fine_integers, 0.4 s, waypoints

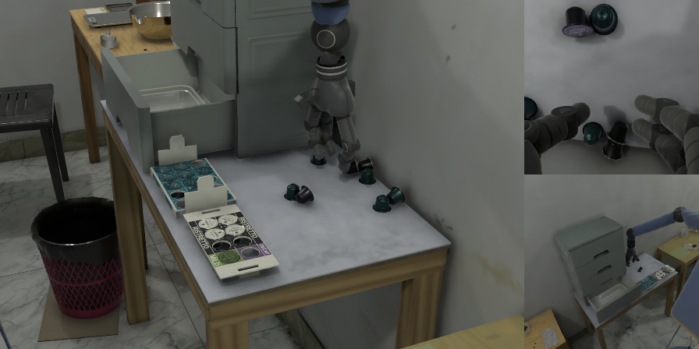R 909 -201 48, 9 1 -100, -4 100 0, 50, tips 0 -37 177, 15 35 178, -15 36 178. Base. Camera 224 -1342 695, 37 81 -46, 91 -42 0
90920,-20073,4849,-539,30533,94,4964,0,-3663,17653,1517,3525,17789,-1517,3578,17849,0,0,0

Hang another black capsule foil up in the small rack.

94983,-18157,4306,1111,30251,220,5000,0,-3643,17646,1517,3561,17796,-1517,3588,17843,-4,-5,-6
